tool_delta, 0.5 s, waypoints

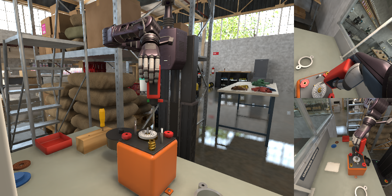R 22 33 506, 0 100 0, 0 0 -100, 36, tips 15 12 105, 17 61 106, 3 60 106, -11 58 102, -23 54 92. Base. Camera 409, 0 18 98, 100 0 0

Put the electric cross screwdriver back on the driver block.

R499490484500500532484t496527493i499483495m500490496r500497500l500500500 B500500500
